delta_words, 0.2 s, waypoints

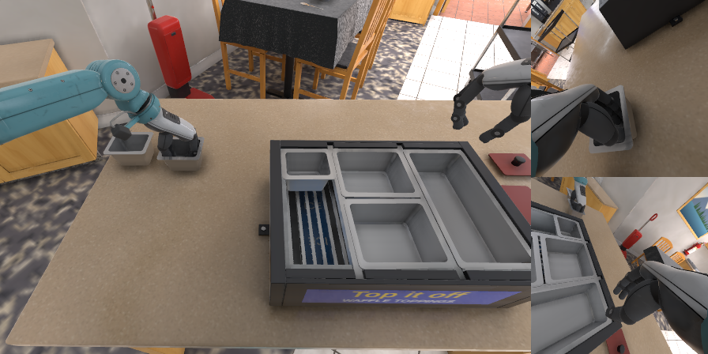R 350 272 335, 0 100 0, -58 0 82, 27, tips 15 26 125, 21 68 125, 4 67 125. L -209 445 426, -21 97 -9, -89 -22 -39, 16, tips 15 -32 124, 21 -64 125, 4 -62 125. Base. Head 0 50. Camera 458, 0 77 64, 100 0 0

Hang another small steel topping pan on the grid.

R close 1t500500500i500500500m500500500 L right 1 up 14 tipaway 0 open 8t501506501i500500500m500495500 B500500500 E501500
